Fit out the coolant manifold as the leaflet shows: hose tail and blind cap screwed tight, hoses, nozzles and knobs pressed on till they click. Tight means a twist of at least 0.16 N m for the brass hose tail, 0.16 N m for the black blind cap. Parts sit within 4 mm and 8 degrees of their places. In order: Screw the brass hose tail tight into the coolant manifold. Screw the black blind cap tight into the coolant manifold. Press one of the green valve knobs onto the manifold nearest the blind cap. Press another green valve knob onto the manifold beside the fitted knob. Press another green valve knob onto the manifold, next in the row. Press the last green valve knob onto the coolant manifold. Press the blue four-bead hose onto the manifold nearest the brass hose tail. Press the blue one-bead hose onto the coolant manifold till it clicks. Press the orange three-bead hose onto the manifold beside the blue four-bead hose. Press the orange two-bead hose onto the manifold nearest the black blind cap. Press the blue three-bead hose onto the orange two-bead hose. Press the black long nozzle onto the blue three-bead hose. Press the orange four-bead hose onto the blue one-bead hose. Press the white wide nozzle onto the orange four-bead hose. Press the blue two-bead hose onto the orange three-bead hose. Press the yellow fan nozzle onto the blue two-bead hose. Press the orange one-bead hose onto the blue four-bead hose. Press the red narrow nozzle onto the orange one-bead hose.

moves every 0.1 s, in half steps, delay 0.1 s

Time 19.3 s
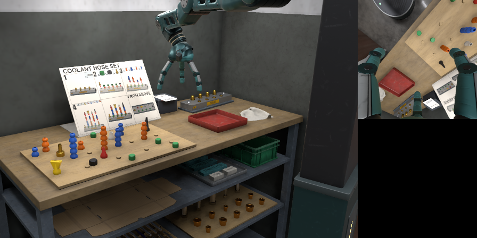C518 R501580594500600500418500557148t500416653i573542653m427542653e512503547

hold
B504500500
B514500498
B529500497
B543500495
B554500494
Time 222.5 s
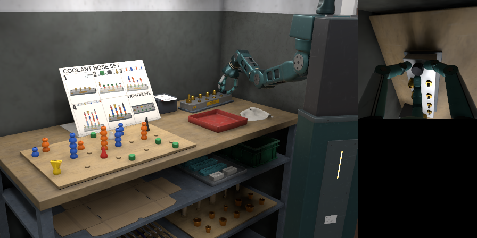C518 R566624761475596515513519403030t500477652i521512652m480512653e601590674

R500500500500504500500t500500499i496498500m505497500
R500500500500508500500t500501499i499499499m502499499
R500500500500518500500t500511495i486492493m515492492
R498500500500532500500t500522489i474485483m526485482
R498500498500554500500t500529484i467481475m534480473
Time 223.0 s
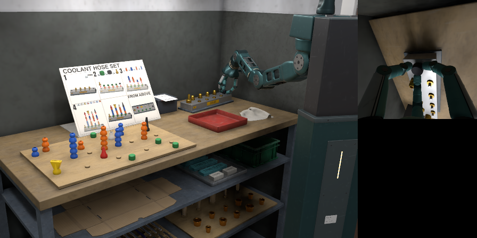C518 R566624760476596517506519402024t500479652i518510652m483510653e600590673

R498500498500572500500
R496500498500582500500t500527485i469482477m533481474
R496498498500580498500
R496498498502566498500
R498498500502550500500
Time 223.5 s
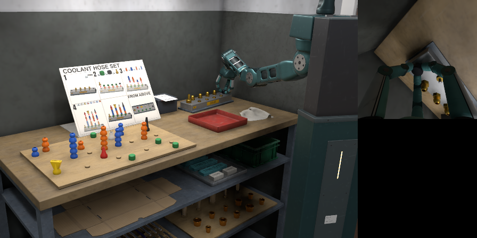C518 R566624760490596527449518416021t500481652i516509651m484509652e590585671

R500498500500528500500
R500498500
hold
hold
hold
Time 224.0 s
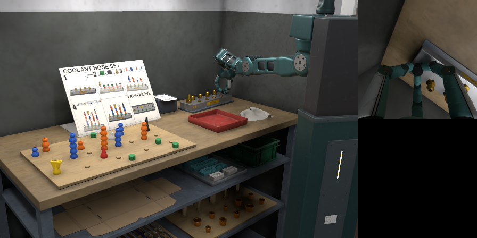C518 R565624760497596529431519430021t500481652i516509651m484509652e585574673

hold
hold
R500496500
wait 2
Rt500514494i483490491m518489490
R500496500502496500500t500499500i499500500m501500500
R500498500502494500500i501500500m499500500
R500498500500492502500t500499500m499501500
R502500502498482502500t500499499i501500499m499501499
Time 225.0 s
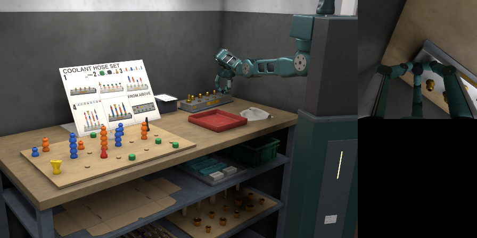C518 R565624760496596529433519428025t500479652i519511652m482510653e586577672

R502502502500468500500t500498499i501501499m498501499
R504502500500446500500t500497499i502501499m497501499
R504502500500426500500t500498500m498501500
R506500502500416500500
R504500502500418500500t500499501i501500501m498501501
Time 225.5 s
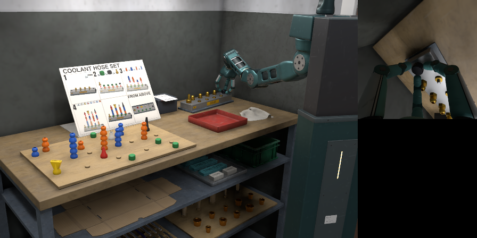C518 R566624760484596524471519406030t500476651i521512651m480512652e593589671

R502498502500432502500t500498501
R500500502500450502500i501501501m498501500
R500500502500472502500
hold
hold
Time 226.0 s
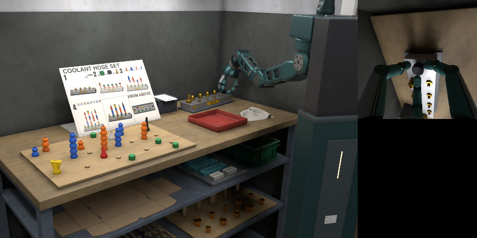C518 R566624761475596515515519403034t500475652i522513652m478513652e601589674

hold
hold
hold
R500502498
hold
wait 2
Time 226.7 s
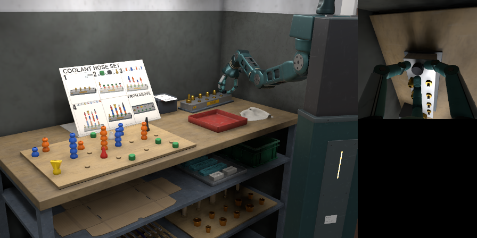C518 R566624761475596515515519403034t500475652i522513652m478513652e601590674

R500502500500502500500t500504500i497498500m504498500
R500502502500504500500
R500502500500506500500t500504500
Rt500504500i497498500m504498500
R500500500500504498500t500504500i496498500m504498500
R500500500500508500500t500501500i499500500m501499500
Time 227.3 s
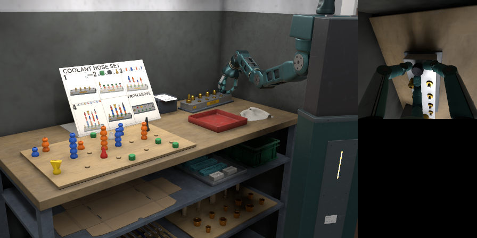C518 R566624761475596516512519402027t500479652i519511652m481511652e601590674

R498500500500518500500t500510495i487492493m514492492
R498500498500532500500t500520489i474485483m526485483
R498500498500554500500t500527483i467481475m534481474
R496498498500572500500t500526484m533481475
R496498498500582500500t500525485i469482478
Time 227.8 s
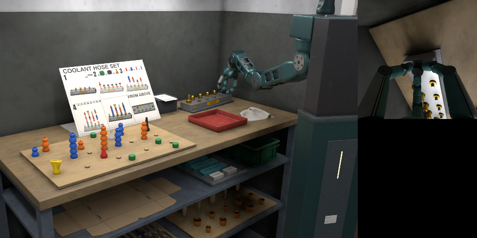C518 R566625761479596521488518402022t500481651i517510651m483510652e597591672

R496498498500580498500i470483478m532482476
R496496500502566498500
R498496500502548498500
R498496500500528500500
hold
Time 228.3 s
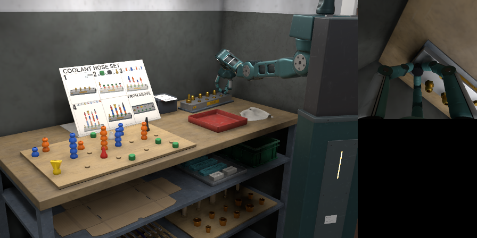C518 R566625760496596529435519427021t500482651i517510651m483510651e586577672

hold
R500496500502500500500
hold
hold
R500496500500498500500t500521489i475486484m526485482
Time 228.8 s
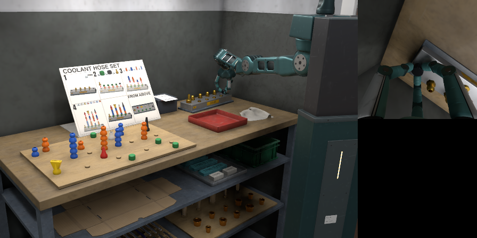C518 R566625760497596529431519430021t500482651i517510651m483510651e585573673

R500496500500496500500t500508496i490494495m511494494
R500498500502496500500t500499500i500500501m500500501
R500498500502494500500t500499500i501500500m499500500
R500498500500482500500t500499500i501500500m499501500
R502500502500466500500t500499499i501501499m499501499
